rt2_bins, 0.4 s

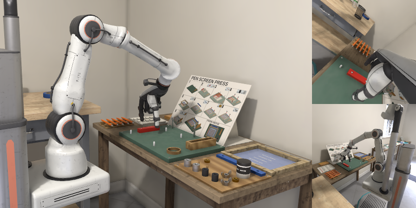R 528 89 63, 0 0 -100, 14 99 0, 79, tips 22 -4 177, 22 130 178, 9 62 105, -14 57 94, -30 56 85. Base. Camera -464 -1100 455, 64 74 -20, 76 -65 3

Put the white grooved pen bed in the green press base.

0 140 142 136 128 128 128 159 128 141 128 128 115 124 128 128 128 128 128 128 128 128 128 128 128 128
